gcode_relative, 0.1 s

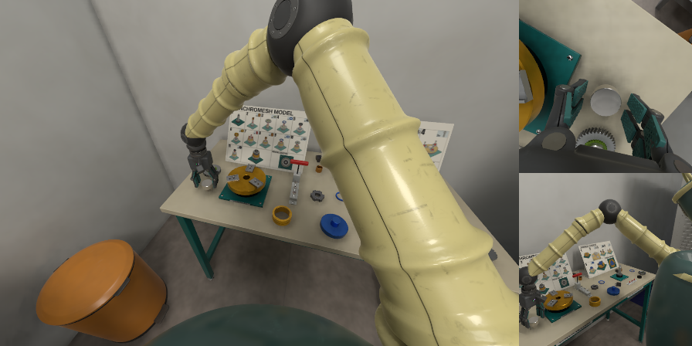R 692 256 47, 0 0 -100, 0 100 0, 68. Base. Camera 135 3 567, 77 3 -64, 3 -100 0

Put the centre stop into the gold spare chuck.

G91 G1 X0.4 Y-0.1 Z-0.1 A0.0 B0.0 C0.0 S28.2
